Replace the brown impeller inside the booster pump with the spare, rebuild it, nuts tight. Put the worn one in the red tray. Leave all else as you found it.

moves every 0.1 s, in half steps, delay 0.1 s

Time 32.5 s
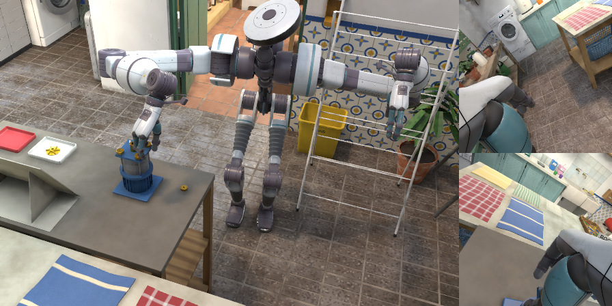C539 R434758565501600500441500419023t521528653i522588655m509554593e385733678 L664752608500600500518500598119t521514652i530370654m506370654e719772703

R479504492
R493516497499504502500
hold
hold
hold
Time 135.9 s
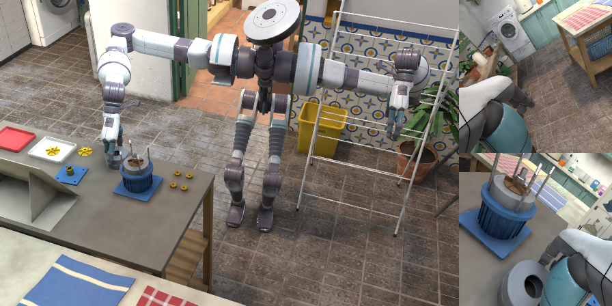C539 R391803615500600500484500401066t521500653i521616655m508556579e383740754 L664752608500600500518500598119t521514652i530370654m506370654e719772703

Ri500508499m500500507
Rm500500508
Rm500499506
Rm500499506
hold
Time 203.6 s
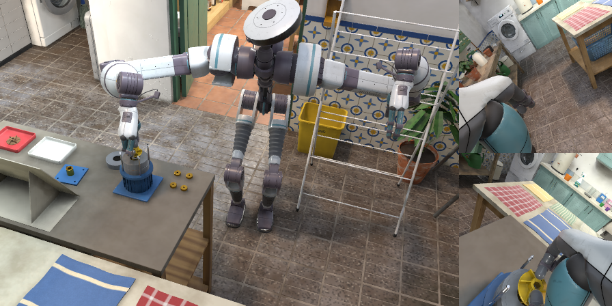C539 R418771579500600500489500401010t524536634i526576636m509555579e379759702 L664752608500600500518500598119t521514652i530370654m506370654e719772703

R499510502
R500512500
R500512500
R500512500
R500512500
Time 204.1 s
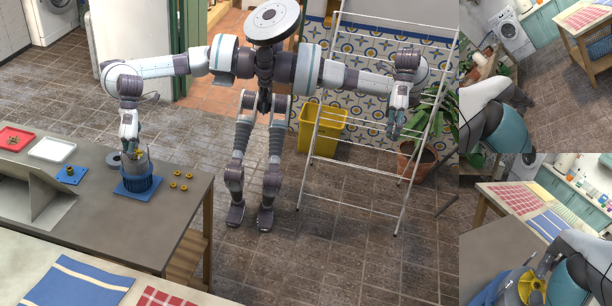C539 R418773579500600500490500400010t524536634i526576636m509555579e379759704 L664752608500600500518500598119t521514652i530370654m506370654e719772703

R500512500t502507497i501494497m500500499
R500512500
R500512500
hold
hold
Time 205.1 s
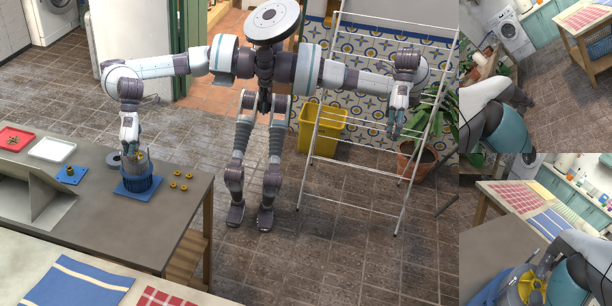C539 R418776579500600500490500400011t524535633i526577636m509555578e379759705 L664752608500600500518500598119t521514652i530370654m506370654e719772703

R500502500i500502500
Rt500496500i499504500
Rt500495500i499509500m500499505
Ri499507500m500498508
R500490500t500499500i500503500m500498509
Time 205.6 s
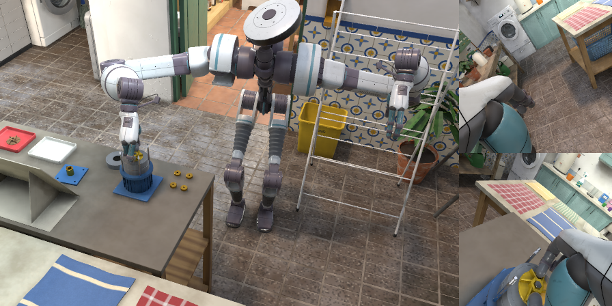C539 R418776579500600500490500400019t524530633i525584636m509555581e379759705 L664752608500600500518500598119t521514652i530370654m506370654e719772703

R500468500t500497500i499503500m500500508e499488493
R500442500t500494501i499506500m500501506
R498418499t499491506i498509503m500501504
R496410503t497490512i497510508m500501503
R492416512t498490516i498507512
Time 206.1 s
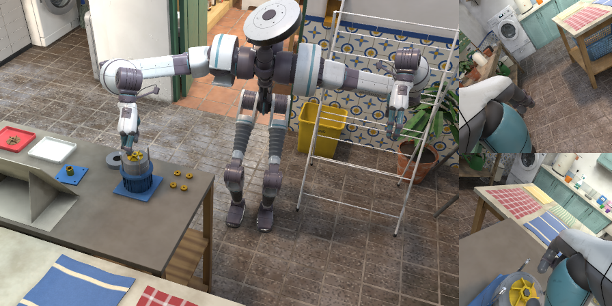C539 R418764579500600500490500400031t523522637i524593638m509554592e379757702 L664752608500600500518500598119t521514652i530370654m506370654e719772703

R481436526501502503500t499490513i498510515
R465460545t502491508
R450486563500504500500t500489503i499512505
R442512576t501489501i500511501
R439538582500504500500t500488500i500513500
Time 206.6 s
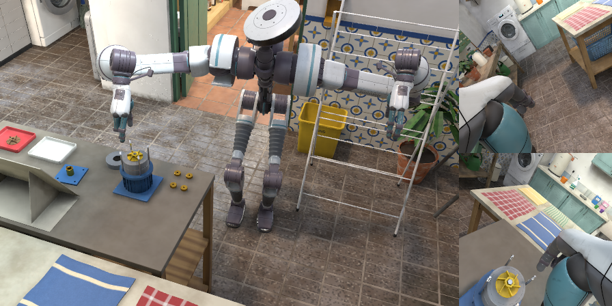C539 R410753589500600500488500401055t522506653i521609654m509555593e378753706 L664752608500600500518500598119t521514652i530370654m506370654e719772703

R441556578500504500500t501488500i500511500
R447570570501504498500t499490500i500509500
R453580562501504498500e519440620
R459590554t498499500
R465596545t499501500
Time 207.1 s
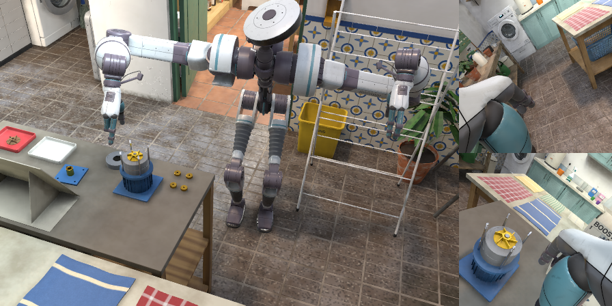C539 R397769607499600500485500401079t522491653i521624654m509555593e379739740 L664752608500600500518500598119t521514652i530370654m506370654e719772703

R471600537500502500500t500501500
R480602528
R487596518498502499500
R493582510
R496564505500502500500
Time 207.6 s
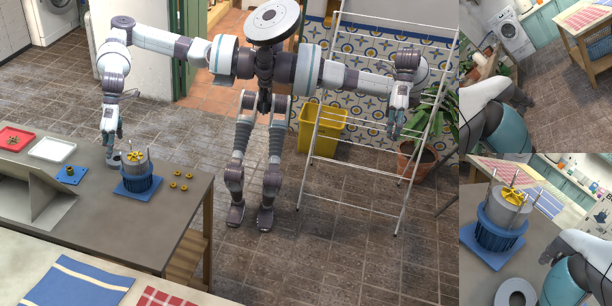C539 R391793614500600500484500401077t521492653i521624654m509555593e383730753 L664752608500600500518500598119t521514652i530370654m506370654e719772703

R499546502
R500530500
R500512500
hold
hold
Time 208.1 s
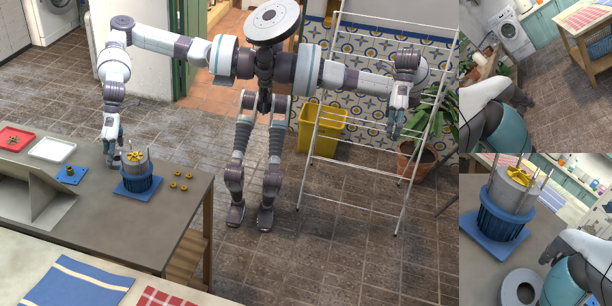C539 R391802614499600500483500401077t521492653i521624654m509555593e383730753 L664752608500600500518500598119t521514652i530370654m506370654e719772703

hold
R502518501
R502536501
R502542501e497508496
R500530500e497512496
R500516500
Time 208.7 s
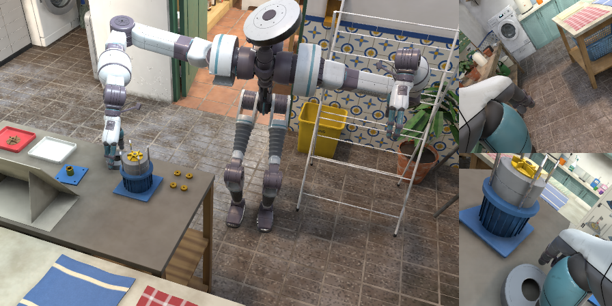C539 R391807615499600500483500401077t521492653i521624654m509555593e383731752 L664752608500600500518500598119t521514652i530370654m506370654e719772703

hold
hold
hold
Rt500502500i500497500
Rt500505500i500494500
Rt500505500
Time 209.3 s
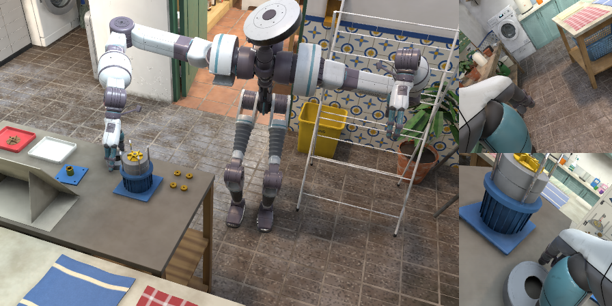C539 R391809615499600500483500401077t521492653i521623654m509555593e383732752 L664752608500600500518500598119t521514652i530370654m506370654e719772703

Rt500505500i500495500
Rt500505500i500494500
Rt500505500i500494500
Rt500504500i500495500
Rt500501500i500499500
Rt500506501i501494501m500499498
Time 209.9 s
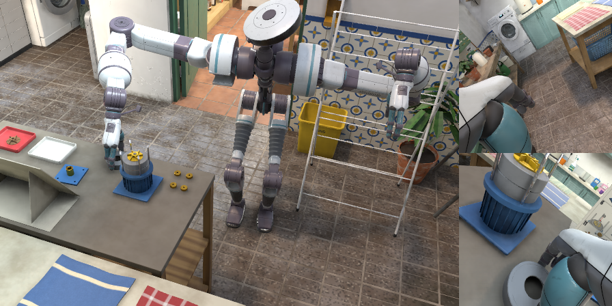C539 R391809615499600500483500401063t522501653i521613654m509555593e383732752 L664752608500600500518500598119t521514652i530370654m506370654e719772703

Rt500512501i501488501m500499496
Rt500515501i501485501
R500498500m500500496
R500492500t501515501i501485501m500500496
R500474500m500500496
R500450500m500500496
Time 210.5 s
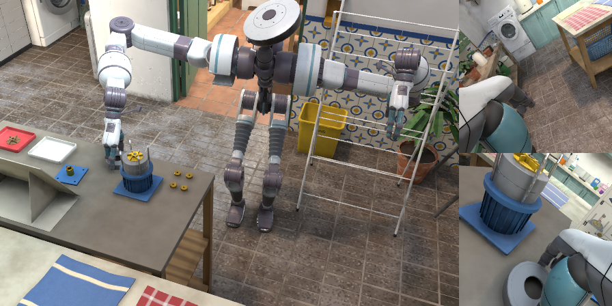C539 R391809615499600500483500401061t521502654i521611655m509554587e383732752 L664752608500600500518500598119t521514652i530370654m506370654e719772703

R501422498m500500496
R502400496
R505388494500502500500m500500496
R508386488
R513388482501504498500e490520475
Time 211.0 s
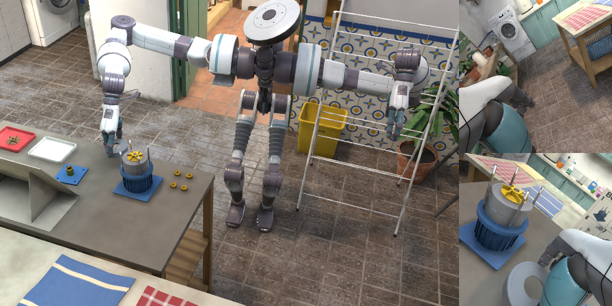C539 R392789614499600500483500402061t522502654i521611655m509554582e384730754 L664752608500600500518500598119t521514652i530370654m506370654e719772703

R516390476501504498500m500502498e484536459
R522392468500504500500
R529396458502504501500
R536406446502506501500
R547420434502508501500
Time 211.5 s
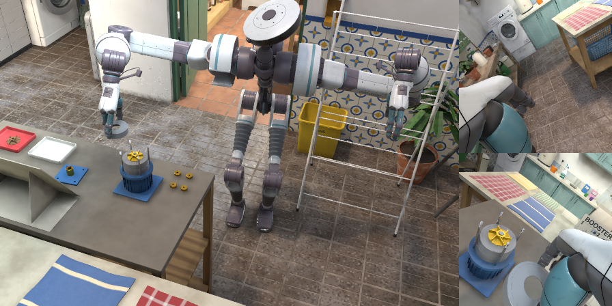C539 R396762608500600500480500402062t522502654i521611655m509556578e380738742 L664752608501600500518500598119t521514652i530370654m506370654e719772703

R557442423500510500500
R564464413500510500500
R564492411501510503500
R562514416501510503500e516534377
R552532432501510503500
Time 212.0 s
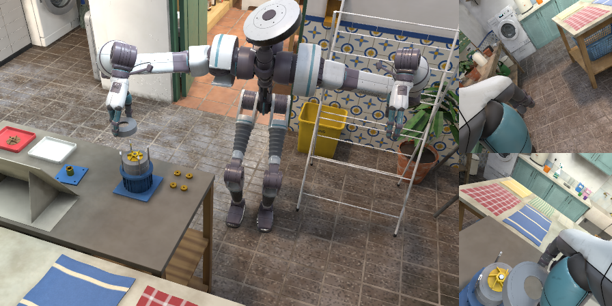C539 R410749590501600500472500404062t522502654i522611655m509556578e378754705 L664752608501600500518500598119t521514652i530370654m506370654e719772703

R538538452500508500500
R521538475
R507532490
R501518498
hold
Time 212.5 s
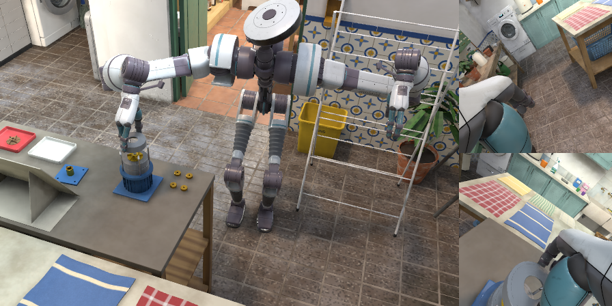C539 R418757579500600501467501406062t522502654i522611655m509556578e381758693 L664752608500600500518500598119t521514652i530370654m506370654e719772703

hold
hold
hold
R499502502500502500500
R500506504
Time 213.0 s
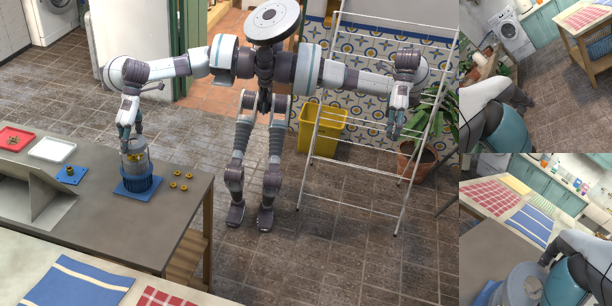C539 R418758579500600500467500406062t522502654i522611655m509556578e381759693 L664752608500600500518500598119t521514652i530370654m506370654e719772703

R500510504
R499512502
R500512500
R500510500
R500508500
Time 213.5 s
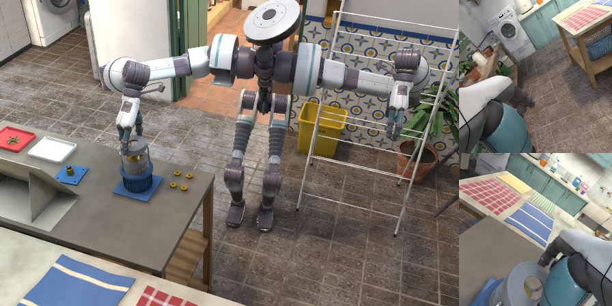C539 R418761579500600500466500406062t522502654i522611655m509556578e381759695 L664752608500600500518500598119t521514652i530370654m506370654e719772703

R500508500
R500508500
hold
hold
hold
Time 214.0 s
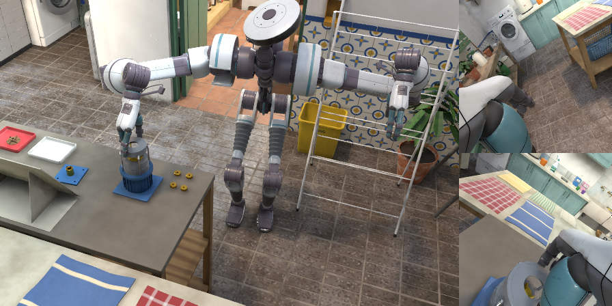C539 R418762579500600500466500406062t522502654i522611655m509556578e380759696 L664752608500600500518500598119t521514652i530370654m506370654e719772703

hold
R500514500
R500528500
R500538500
R499536502
R502530501
R502522501
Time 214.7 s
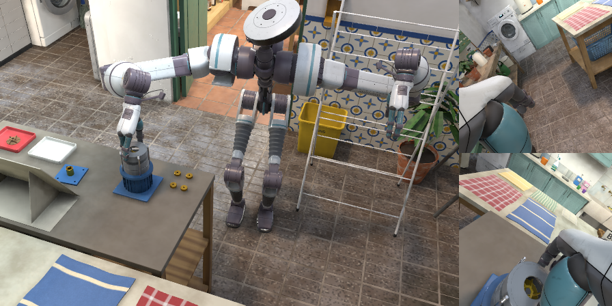C539 R418769579500600500466500406062t522502654i522611655m509556578e380761698 L664752608500600500518500598119t521514652i530370654m506370654e719772703

R500510500
hold
R500504500
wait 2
Rt501514501i501487501
Rt500508501i500495501m500499502
Rt500499501i500503501m500499506
Rt500489500i500514499m500498509
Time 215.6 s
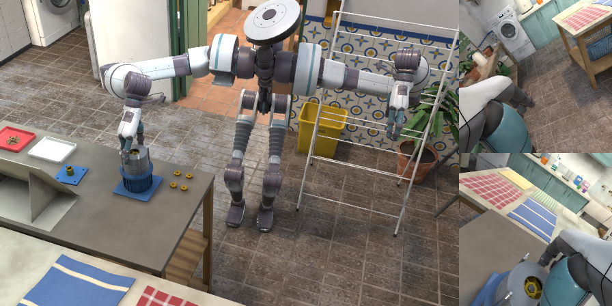C539 R418771579500600500466500406062t522502654i521612655m509556579e380761700 L664752608500600500518500598119t521514652i530370654m506370654e719772703

Rt500487499m500500507
Rt500487497i500511497m500501508
Ri500505498m500500506
R500500500
hold
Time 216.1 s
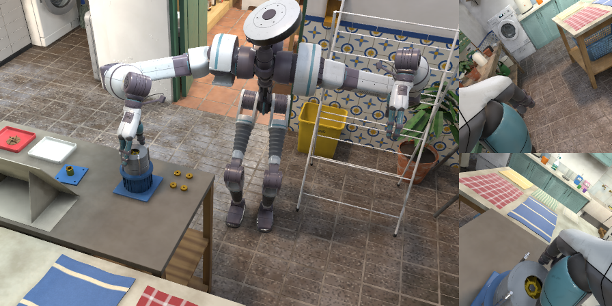C539 R418772579500600500466500406082t522487652i521624654m509555591e380761700 L664752608500600500518500598119t521514652i530370654m506370654e719772703

R500490500t500506501i500497500
R500466500t500510502i500494500
R500446500t500513502i500492500
R498436499t500512501i500493499e501484479
R490446502500498500500t500511500i500493499
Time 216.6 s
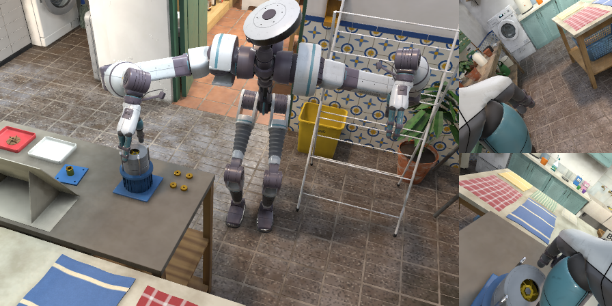C539 R418766579500600500466500406070t521495653i522616656m509554592e380760697 L664752608500600500518500598119t521514652i530370654m506370654e719772703

R473464505499496502500t500510500i500491500
R448490511500494500500t500509500i500490500
R420514515500494500500t500510500i500489500
R402532520500494500500t500509500i500489500
R395542521500494500500t500509500i500489500
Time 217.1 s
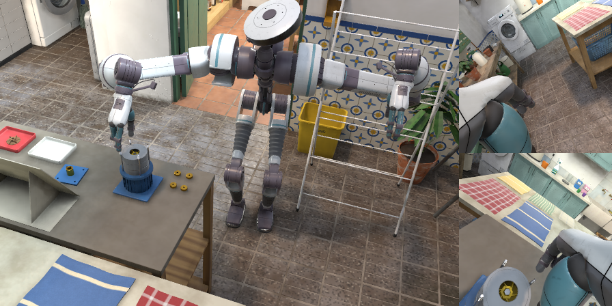C539 R409759581500600500470500405047t522511654i522602655m509554592e379757701 L664752608500600500518500598119t521514652i530370654m506370654e719772703

R395548521500494500500t500509500i501489500
R397552522500494500500t500509500i500495500
R399556521498494499500t500499500
R399558521498494499500t500502499i501494499m500500499
R399562521500494500500i500498500m500500501
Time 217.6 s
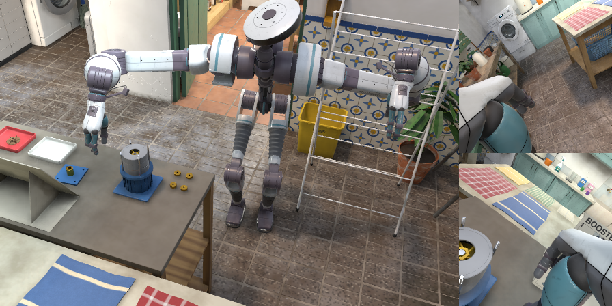C539 R383771586500600501475501403029t522523654i522590655m509554592e378752719 L664752608500600500518500598119t521514652i530370654m506370654e719772703

R402564520499494502500t500505500
R405564519497494501500t500501500
R407564518498496499500t500505500i501495499m500500499
R419564517500496500500t500503500i500501500m499500500
R434560513500496500500i500501500
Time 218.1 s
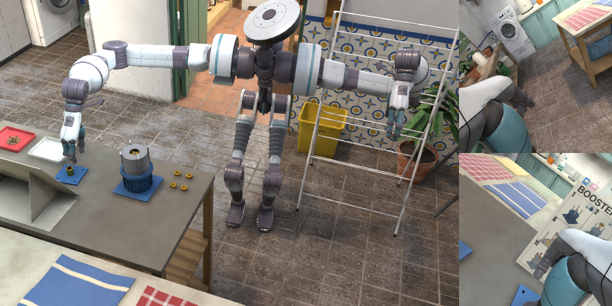C539 R358787591500600500480500402025t522525653i522587655m509554593e378748728 L664752608500600500518500598119t521514652i530370654m506370654e719772703

R455550510499496502500
R476540504
R492528503499498502500
R500514500
hold
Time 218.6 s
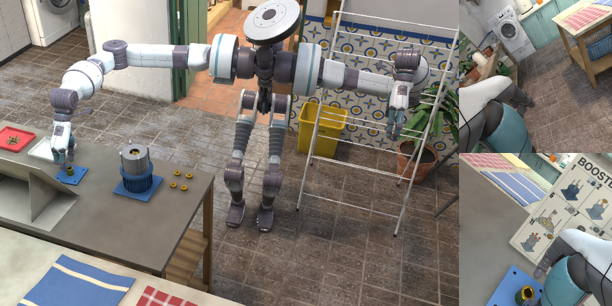C539 R348799593500600500483500401023t522528653i522588655m508554593e378749729 L664752608500600500518500598119t521514652i530370654m506370654e719772703

hold
R501518498
R501534498
R501540498
R500530500
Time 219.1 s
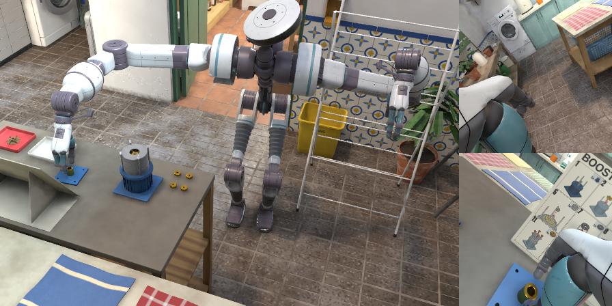C539 R348802593500600500483500401023t522528653i522588655m508554593e378749729 L664752608500600500518500598119t521514652i530370654m506370654e719772703

R500516500
hold
R500500500
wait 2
Rt499503500i500497500
Rt499505500i500495500
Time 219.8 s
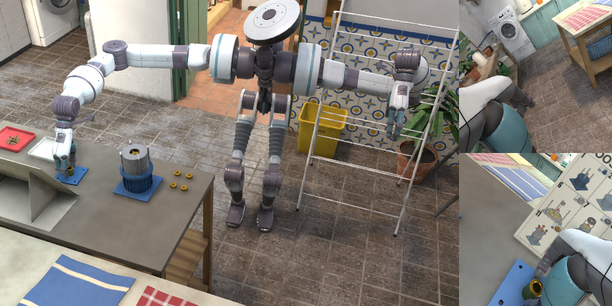C539 R348806593500600500483500401023t522528653i522588655m508554593e378750729 L664752608500600500518500598119t521514652i530370654m506370654e719772703

hold
Rt500504500i500495500
Rt500504500i500495500
Rt500504500i500495500
Rt500499500i501495500
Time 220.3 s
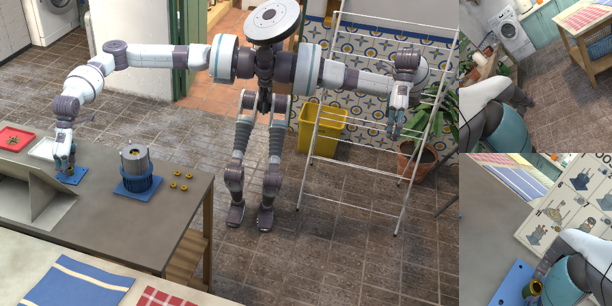C539 R348806593500600500483500401014t521533653i523581655m508554593e378750729 L664752608500600500518500598119t521514652i530370654m506370654e719772703

Ri501495500
Rt501506499i501495499m500500499
Rt502515497i502487496m501500496
Rt502516497
Rt501511497i501491497m500500496
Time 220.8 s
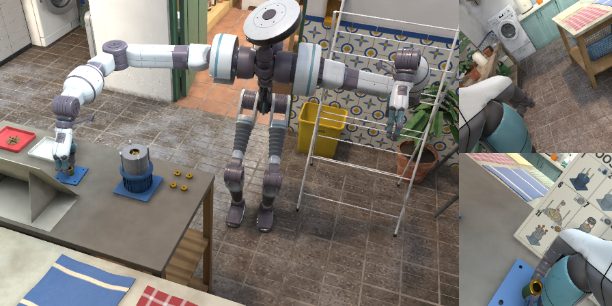C539 R348806593500600500483500401011t521535653i524577655m509554591e378750729 L664752608500600500518500598119t521514652i530370654m506370654e719772703

R500498500m500500496
R500496500m500500496
R500480500m500500496
R500458500t501511498i502489497m500500496
R503428499t501514497i502487496m500500496
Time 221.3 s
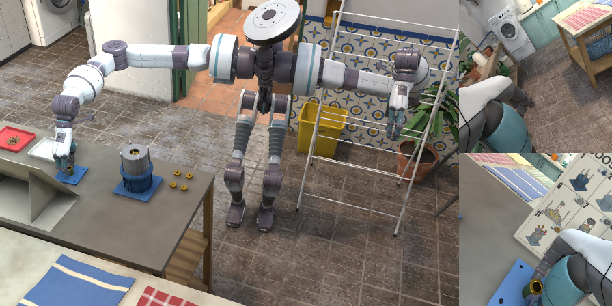C539 R348805593500600500483500401011t521535653i523578655m509554585e378750729 L664752608501600500518500598119t521514652i530370654m506370654e719772703

R510400498t501516496i502484495m500500496
R520386496500502500500t502518495i503482494m500500497
R532382493t502520494i503480493m500501497
R545388490502504501500t502522493i504478492e497504474
R557394487m500501499
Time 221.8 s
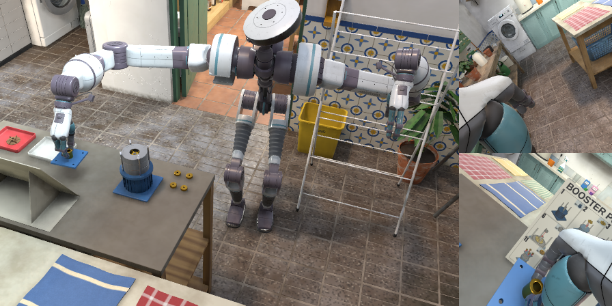C539 R353780592500600499482499402010t521536653i523578655m509555579e378749727 L664752608501600500518500598119t521514652i530370654m506370654e719772703

R572402483500504500500
R584412482
R591424481501504498500
R598434480
R606446477502504501500e502514439
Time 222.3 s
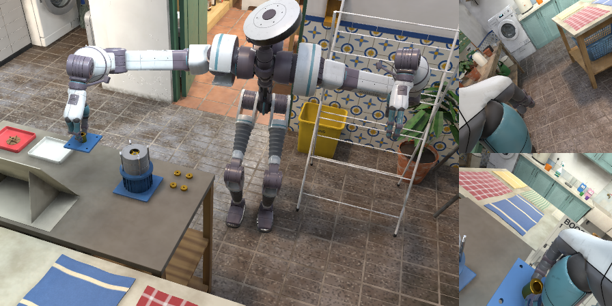C539 R372758588500600500479500402010t521536653i524578655m509556579e377751718 L664752608501600500518500598119t521514652i530370654m506370654e719772703

R611456475502504501500e503512442
R614466474500504500500e506512436
R614474474501504498500e508512431
R613486476501504498500
R608494478501504498500
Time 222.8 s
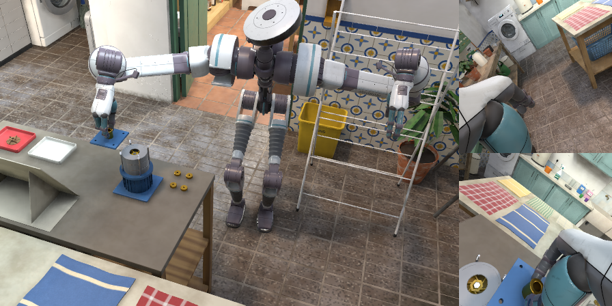C539 R400750582500600500475500403010t521536653i524578655m509556579e379754703 L664752608501600500518500598119t521514652i530370654m506370654e719772703

R593506482500504500500
R573514486
R549520490500502500500
R522524495
R507520499
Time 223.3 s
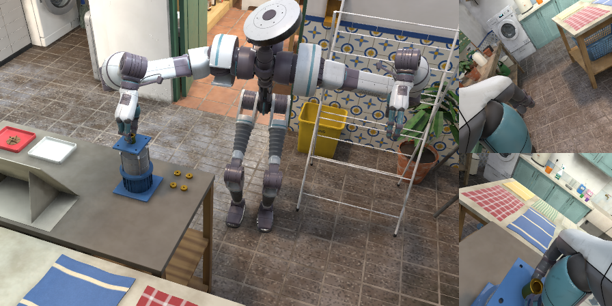C539 R418753578499600500472500404010t521536653i524578655m509556579e381758691 L664752608501600500518500598119t521514652i530370654m506370654e719772703

hold
hold
hold
hold
R501500503
R500504504500498500500
